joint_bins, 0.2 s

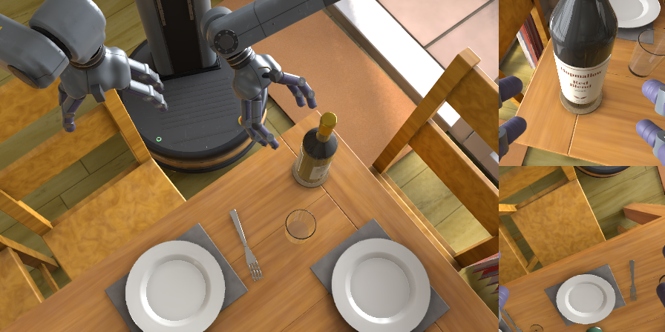R joints 138 50 -116 100 -59 98 135, 510 -162 388, 0 0 -100, 0 100 0, 151, tips 22 -87 176, 22 87 176, -22 87 176, -22 -87 176. L joints 111 48 -111 132 -126 99 27, 526 186 168, 61 42 -67, 57 -82 0, 114, tips 22 67 176, 22 -66 176, -22 -67 176, -22 67 176. Torso joints 603. Camera 989 -24 1282, -32 8 -94, 24 97 1

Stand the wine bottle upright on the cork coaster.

128 128 128 128 128 128 128 255 128 128 128 128 128 128 128 128 128 128 128 128 128 131 132 128 137 126 125 193 128 128 128 128 128 128 128 128 128 128 128 128 128
